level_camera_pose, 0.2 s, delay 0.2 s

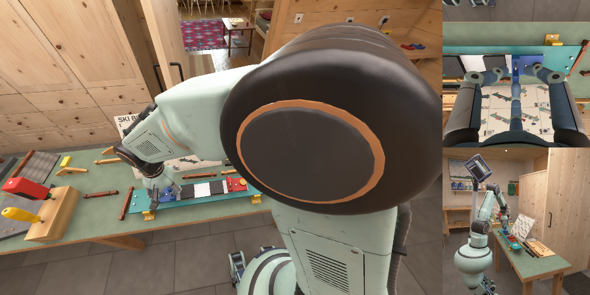R -192 526 225, -1 100 3, -93 -2 37, 28, tips 0 -24 147, 21 11 147, -15 9 140. Base. Head -9 52. Camera 678, 0 78 62, 100 0 0
R452631306499600503407498537028t500500500i500500500m500500500 B500500500 E500500

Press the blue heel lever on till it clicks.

R452637305500600500407500537040m484510513
